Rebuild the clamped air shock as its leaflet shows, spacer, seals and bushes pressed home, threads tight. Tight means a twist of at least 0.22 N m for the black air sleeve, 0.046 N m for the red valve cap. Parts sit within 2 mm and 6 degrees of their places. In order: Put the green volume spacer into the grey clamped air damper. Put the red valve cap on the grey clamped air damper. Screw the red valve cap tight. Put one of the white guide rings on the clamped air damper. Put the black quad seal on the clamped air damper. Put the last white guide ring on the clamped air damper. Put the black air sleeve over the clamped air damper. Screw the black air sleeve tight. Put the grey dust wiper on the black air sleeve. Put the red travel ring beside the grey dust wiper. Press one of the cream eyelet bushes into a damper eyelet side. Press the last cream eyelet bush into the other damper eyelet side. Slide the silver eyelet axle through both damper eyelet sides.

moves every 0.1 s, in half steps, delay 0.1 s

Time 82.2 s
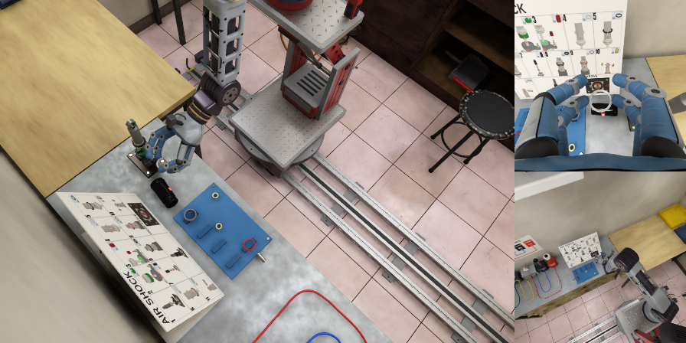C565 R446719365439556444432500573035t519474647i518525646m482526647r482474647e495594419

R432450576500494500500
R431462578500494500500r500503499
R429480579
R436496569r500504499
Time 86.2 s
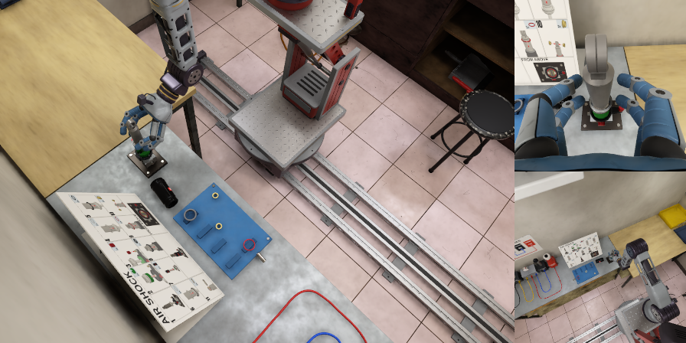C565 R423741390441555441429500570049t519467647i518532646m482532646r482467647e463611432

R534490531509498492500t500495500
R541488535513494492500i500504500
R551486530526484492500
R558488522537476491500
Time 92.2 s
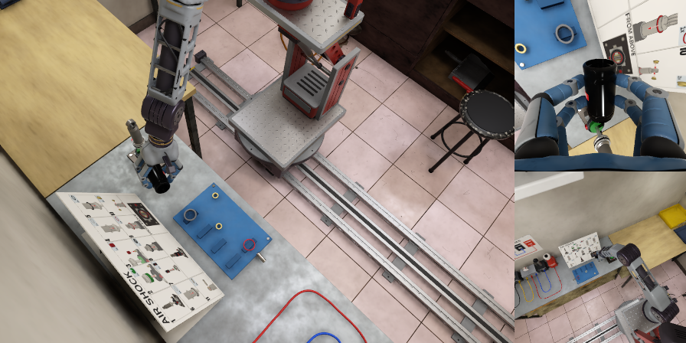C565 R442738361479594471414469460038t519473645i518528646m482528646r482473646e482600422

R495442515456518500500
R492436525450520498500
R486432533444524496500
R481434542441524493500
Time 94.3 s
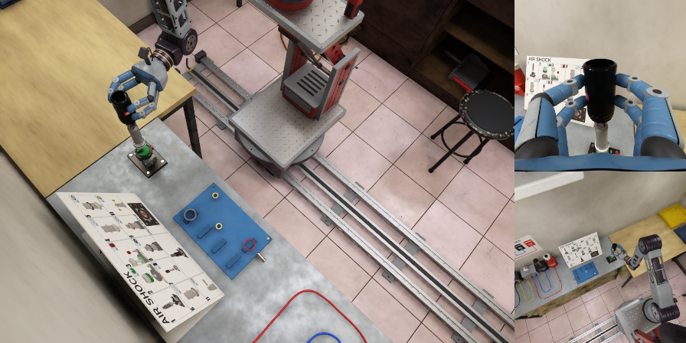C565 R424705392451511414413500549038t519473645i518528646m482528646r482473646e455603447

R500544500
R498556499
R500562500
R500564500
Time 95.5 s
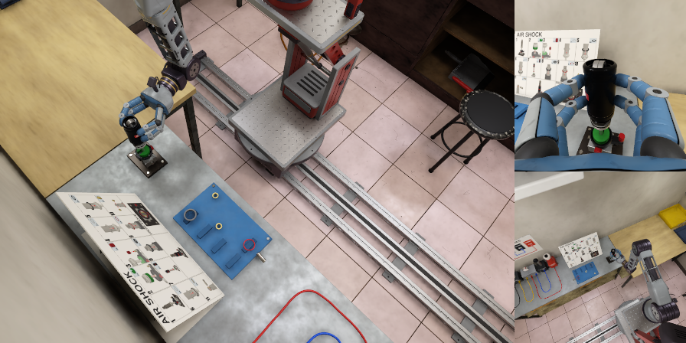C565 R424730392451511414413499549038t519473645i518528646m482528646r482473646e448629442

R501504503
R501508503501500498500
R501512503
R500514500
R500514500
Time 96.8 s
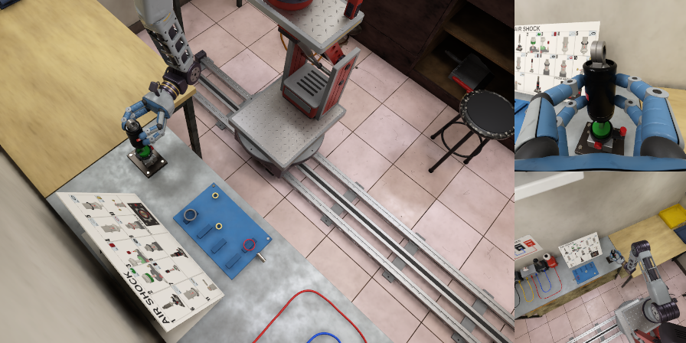C565 R424736392451511414413500549038t519473645i518528646m482528646r482473646e447635441

R500542500
R502540501
R501536503
R501528503
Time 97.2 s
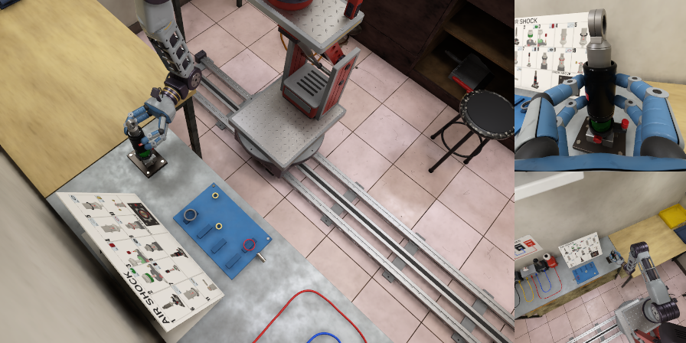C565 R424743392451511414413500549038t519473645i518528646m482528646r482473646e446642441

R499524502
R499520502
R499514502
R501510503
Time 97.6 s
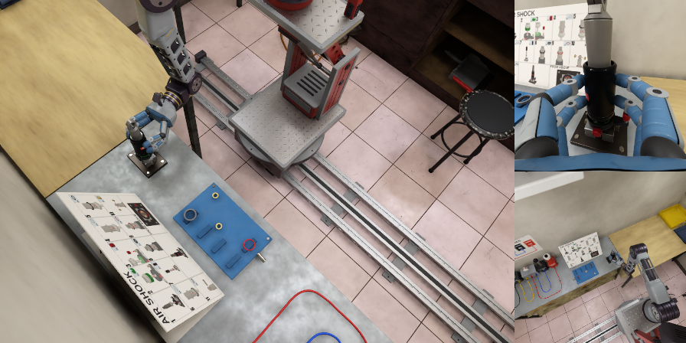C565 R424749392451511414413500549038t519473645i518528646m482528646r482473646e446648441

R501508503
hold
hold
R503502499501516498500
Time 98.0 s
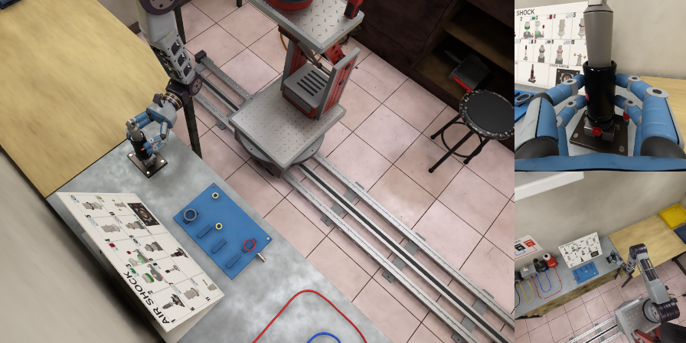C565 R424749392451511414413499549038t519473645i518528646m482528646r482473646e446649440

R503500497501532498500
R504500495501540498500
R504502495501542498500
R504502495500542500500
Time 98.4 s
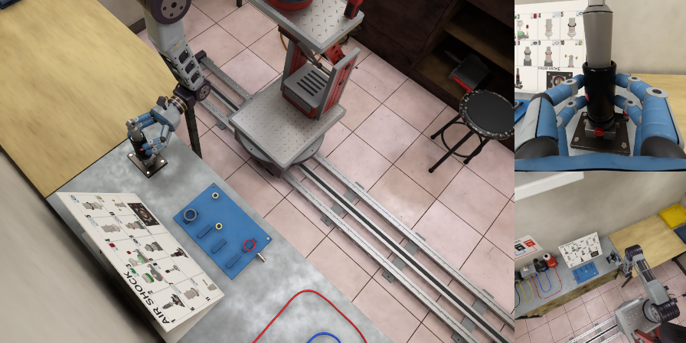C565 R424749392437511423423500564038t519473645i518527646m482527646r482473646e453648431

R504500495500540500500
R503500497501526498500
R501500498501512498500
hold
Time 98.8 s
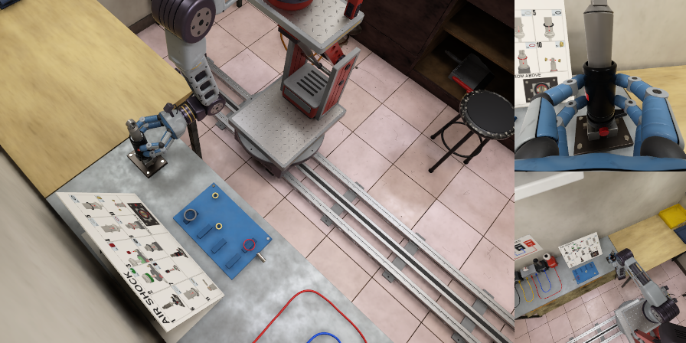C565 R424749392420511441441499581038t519473645i518527646m482527646r482473646e466648419

hold
Rt500522493i500468487m500468488r500532488
Rt500508498i500488497m500488497r500511497
Rt500499500i500500501m500500501r500500501
Ri500501500m500501500r500499500
hold
Rt500500499m500500499r500500499
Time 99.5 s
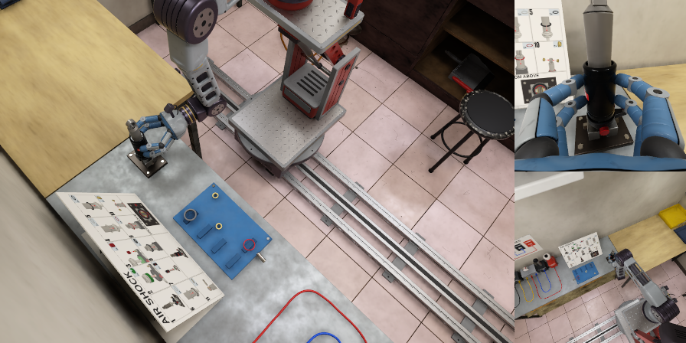C565 R425749392419512443442499582043t519471646i518530646m482530646r482471646e467648418

Rt500498500i500502500m500502500r500498500
Rt500494500i500506500m500505500r500494500
Rt500493501i500507500m500506500r500493500
Rt500496501i500504500m500504500r500495500
hold
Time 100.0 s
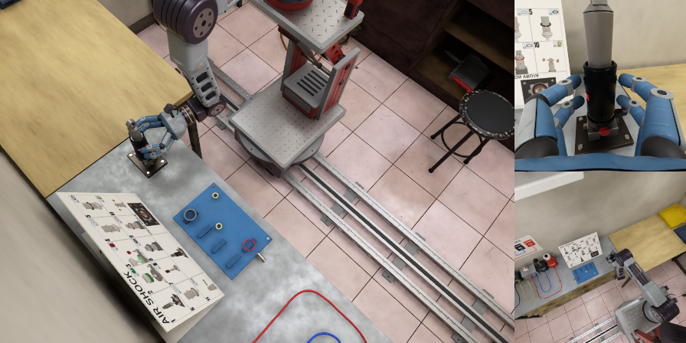C565 R424749392419512443442499582055t519465646i518535646m482535646r482465646e467648418

hold
R483500488
R465500473
R453500459
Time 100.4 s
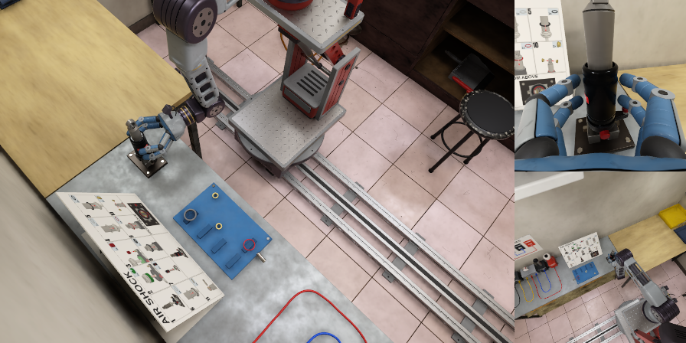C565 R422749390419512443442499582055t519464646i518536646m482535646r482464646e467648418

R455500453
R476500454
R502500463
R534500486
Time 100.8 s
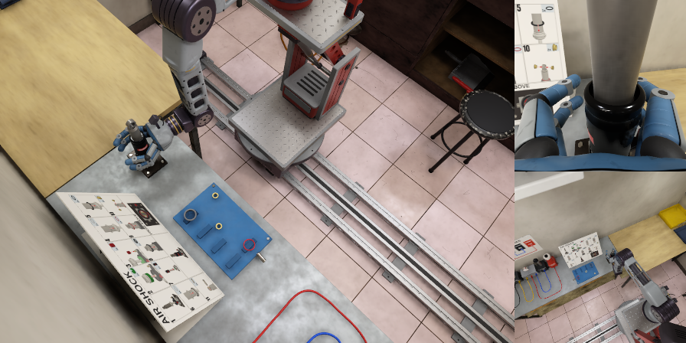C565 R415749381419511443442500582056t519464646i518536646m482536646r482464646e466647419

R554500510
R563500532i500497501m500500501
R555500548
R518500540i500494500m500493500
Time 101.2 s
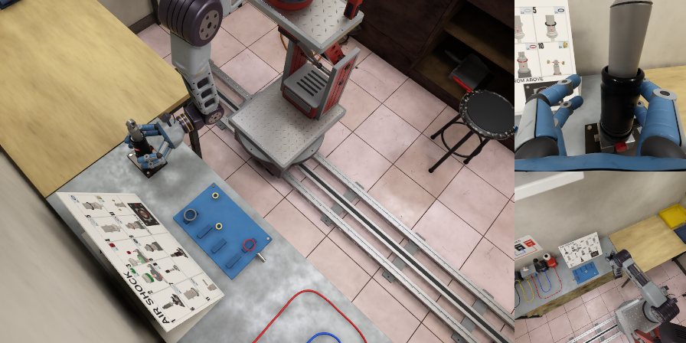C565 R424749385419512442442500581062t519464646i518542647m482544647r482464646e470647416

R474500521i500490499m500488499
R442500484i500489499m500488499
R436500457i500496500m500495500
R462498449i500501500m500501500
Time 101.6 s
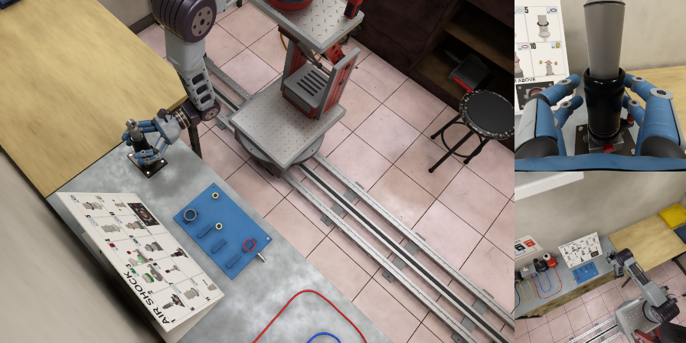C565 R419749386419511442442500581053t519464646i518534647m482534647r482464646e466648419

R498498461
R534500486500500500500
R554500508i500499500m500501500
R563500532
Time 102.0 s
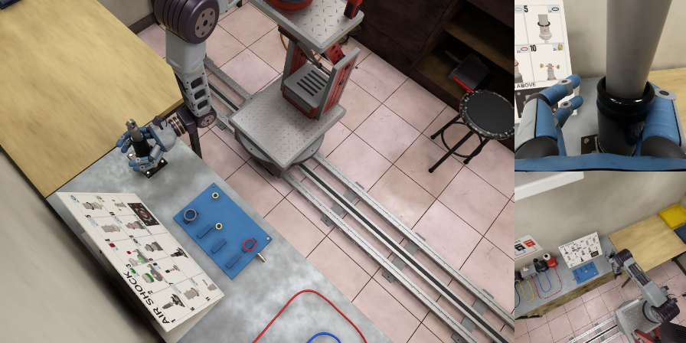C565 R419749381419511442442500581058t519464646i518538646m482536647r482464646e468647418

R555500548i500497500
R517500542i500495500m500493499
R476500521i500490500m500488499
R442500484i500489499m500488499
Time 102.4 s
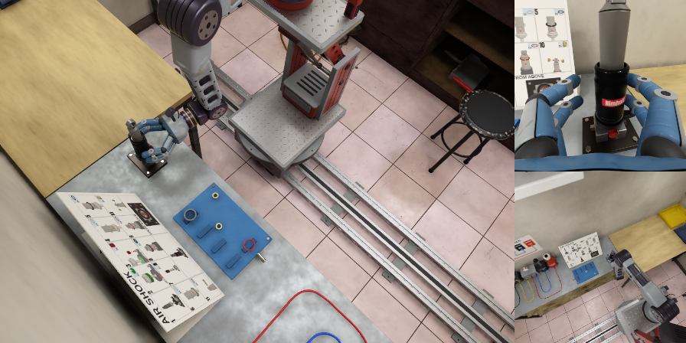C565 R425749389419511442442500581060t519464646i518540647m482541647r482464646e469648416

R436500457i500496500m500495500
R462500449i500501500m500501500
R498500461
R532500486
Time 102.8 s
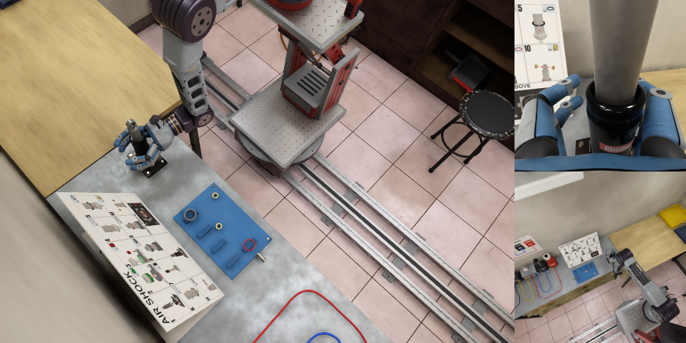C565 R416749381419511443442500582055t519464646i518535647m482534646r482464646e466648419

R552498509
R563498532
R557500549i500496500
R518500540m500494500
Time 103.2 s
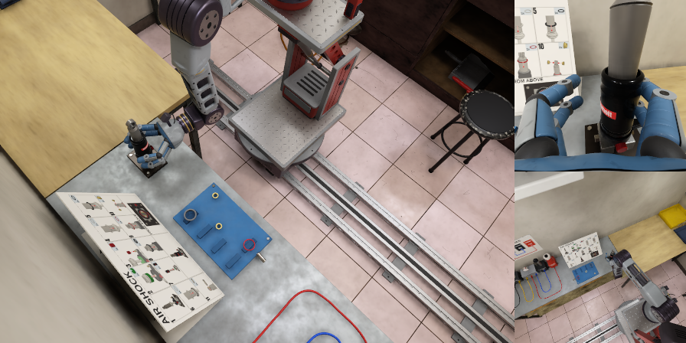C565 R424749385419511442442500581061t519464647i518542647m482544647r482464646e470647416

R476500521i500490499m500488499
R444500485i500489499m500488499
R436500457i500496500m500495500
R462500449i500501500m500500501
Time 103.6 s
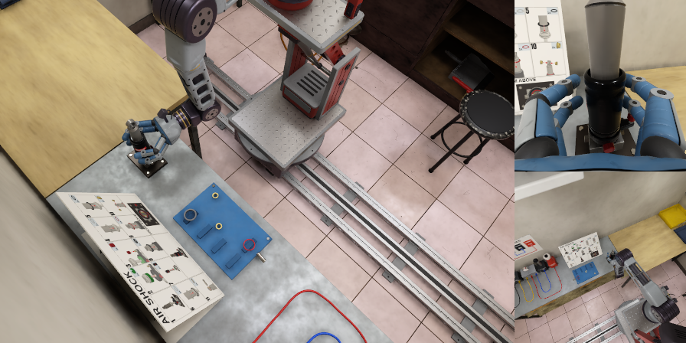C565 R419749386419511442442500581053t519464646i518534646m482534646r482464646e466648419

R497500461m500502500
R534500486m500502500
R552498509i500499500
R563498532
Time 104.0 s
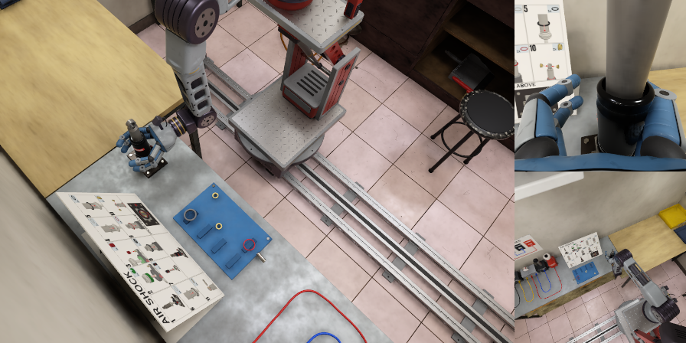C565 R419749381419511442442500581058t519464647i518538646m482537646r482464646e468648418

R555500548
R518500540i500495501m500494500
R476500521i500490500m500488499
R443500487i500489500m500488499
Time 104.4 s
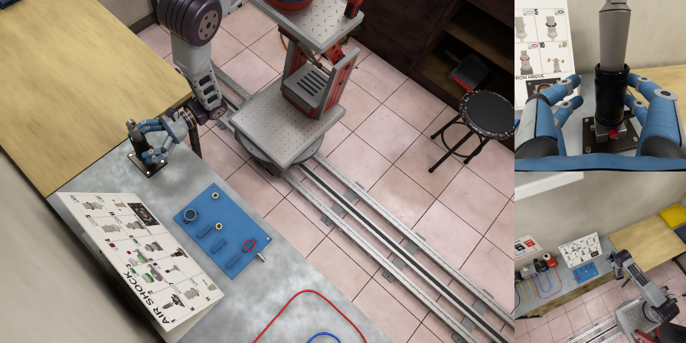C565 R425749388419511442442500581060t519464647i518540647m482541647r482464646e469648416

R436500457i500496499m500494499
R462500449i500501499m500501500
R498500461
R534500488i500502500
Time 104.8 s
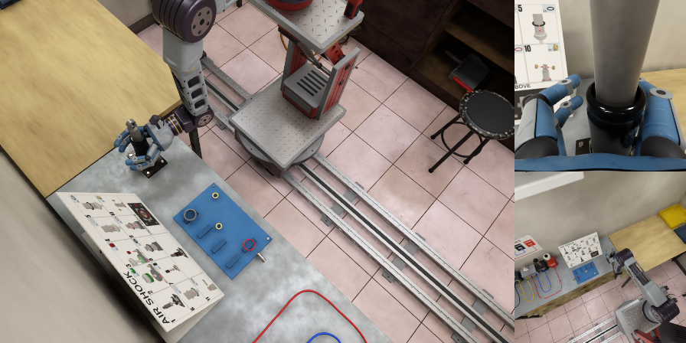C565 R416749381419511443442500582054t519464646i518535646m482534646r482464646e466648419

R554500510
R563498532
R555500548
R518500540i500495500m500493500
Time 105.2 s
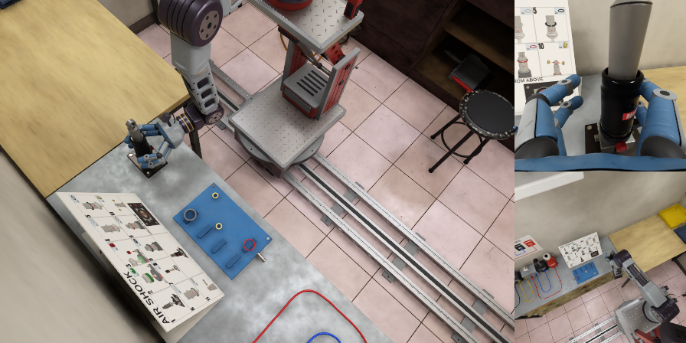C565 R425749386419511442442500581063t519464647i518543647m482546647r482464646e470648416

R476500521i500490499m500488499
R444500485i500489499m500488499
R436500457i500496500m500495499
R462500449i500501500m500500501
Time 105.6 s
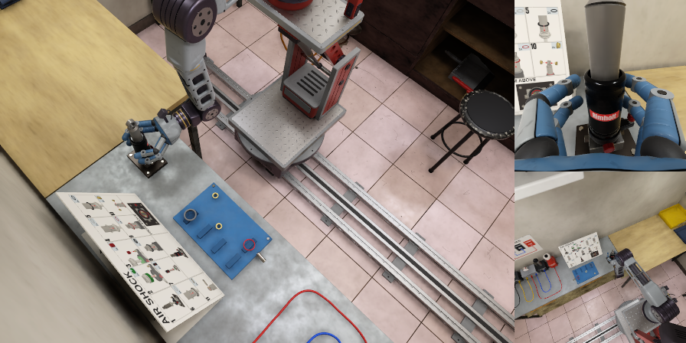C565 R417749384419511442442500581053t519464646i518533646m482533646r482464646e466648419

R498500461m500502500
R534498488
R552498509m500501500
R563498532
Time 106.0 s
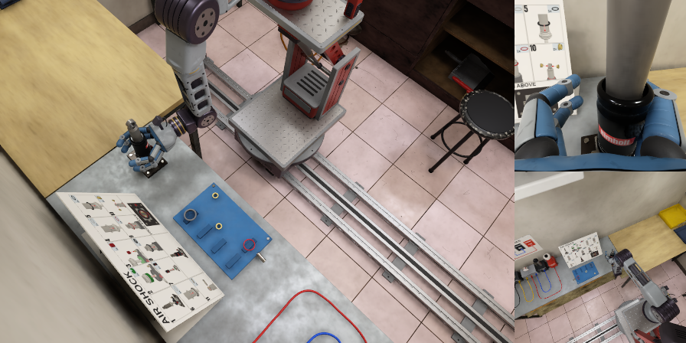C565 R419749381419511442442500581058t519464647i518538646m482536646r482464646e468648418

R560500548
R543500536i500495501m500494500
Ri500489500m500488499
Ri500486499m500485498
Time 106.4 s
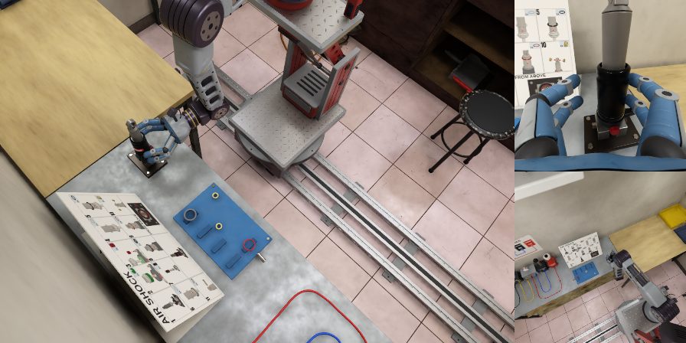C565 R428749389419512442442500581066t519464647i518546647m482546647r482464646e470648415

R508500496i500483498m500483498
Ri500482498m500482498
R490500499i500480498m500480498
R465500503i500479497m500479497
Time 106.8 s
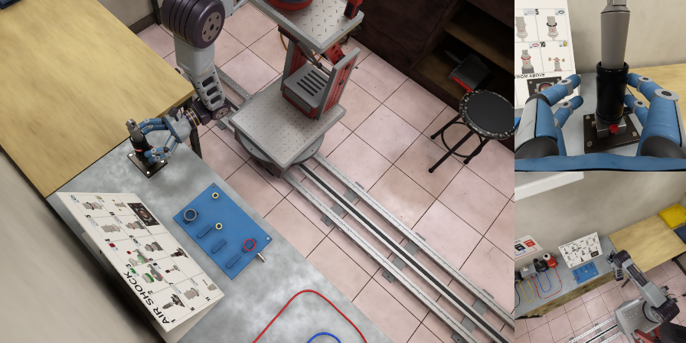C565 R428749389419512443443499582064t519464646i518545647m482545647r482464646e471648415

R444500485i500480497m500480497
R434500458m500485498
R454498448i500502501m500493499
R488498456i500510502m500507502
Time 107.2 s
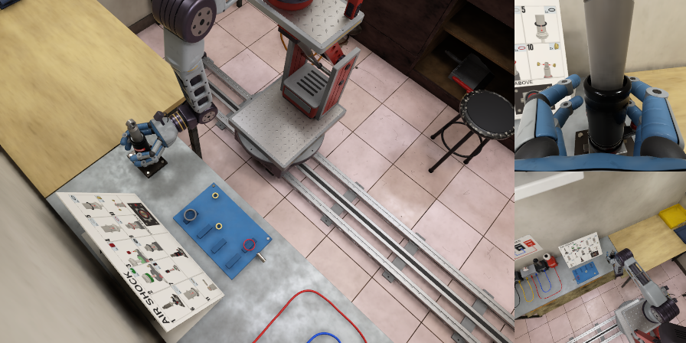C565 R416749382419511443442500582044t519464647i518524644m482523644r482464646e466648419

R524500479i500511502m500512502
R548500502i500506501m500512502
R562500523i500502501m500507501
R562500547m500503501
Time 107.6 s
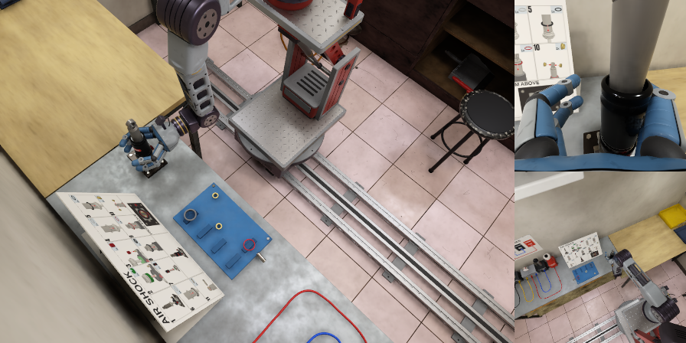C565 R421749382419511442442500581058t519464647i518539646m482539646r482464646e469647417

R531500545i500496500
R488500530i500492500m500491500
R449500495i500489499m500488499
R434500465
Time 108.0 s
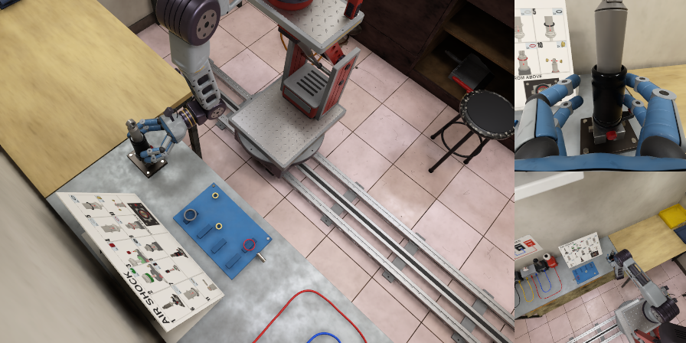C565 R423749389419511442442500581058t519464647i518538647m482540647r482464646e468648417

R454500450i500499499m500497499
R488500456i500501500
R524500479m500501500
R547498504
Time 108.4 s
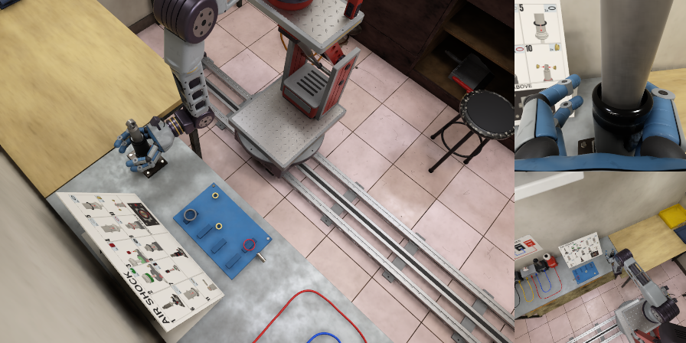C565 R416749381419511443442500582057t519464647i518538646m482535646r482464646e467648418

R561498525
R562500547
R531500546i500495500m500495500
R488500530i500490499m500488499
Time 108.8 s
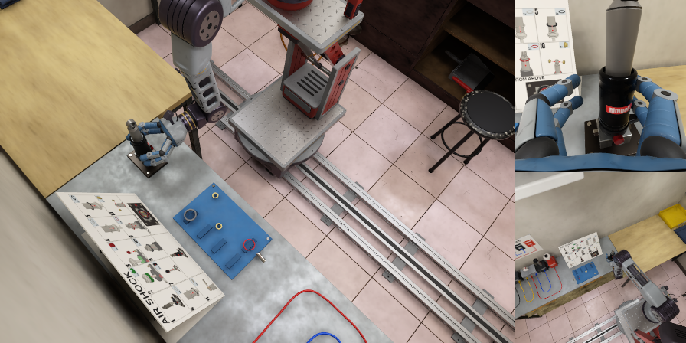C565 R426749387419511442442500581064t519464647i518545647m482546647r482464646e470648416

R451500496i500488499m500487499
R435500463
R452500450i500500501m500499500
R486500455i500502500m500502500
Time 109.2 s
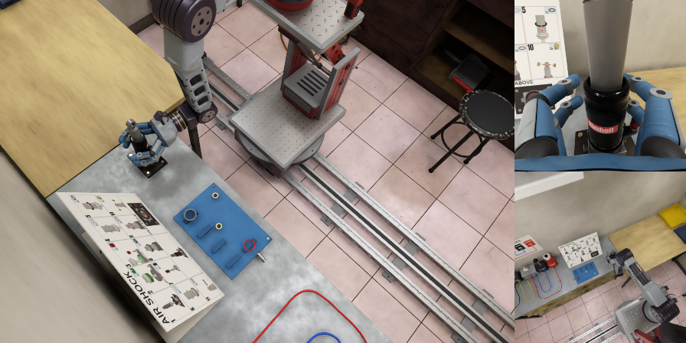C565 R416749384419511443442500582052t519464647i518533646m482533646r482464646e466648419

R524500479i500503500
R550498502m500502501
R561500525
R562500547i500497500
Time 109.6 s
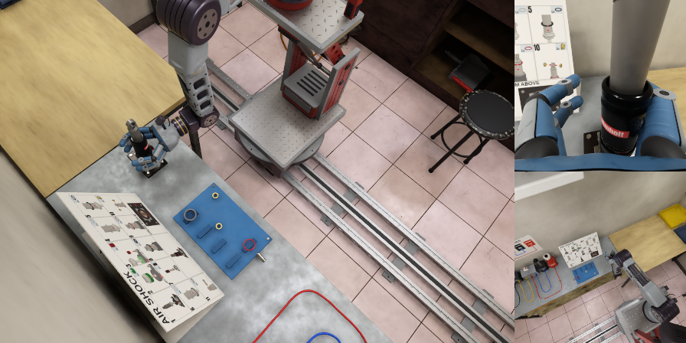C565 R421749382419511442442500581059t519464647i518539646m482540647r482464646e469647417

R543500553i500495500
R514502545i500491499m500489498
R496502530i500488499m500488498
R490500516i500490499m500490498
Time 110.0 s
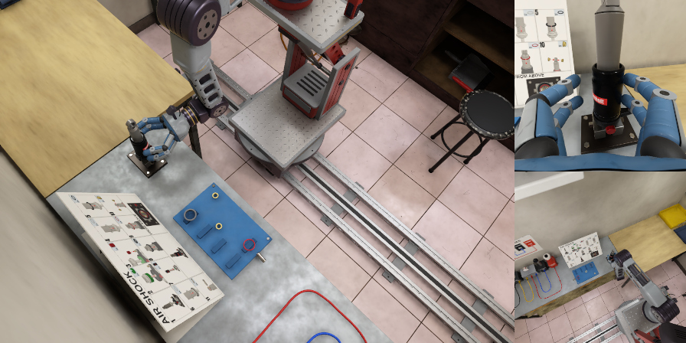C565 R426749391419512442441500581058t519464647i518539647m482538647r482464646e469648417

R495500509m500497499
Ri500499500m500501500
Ri500502500m500503501
Ri500504500
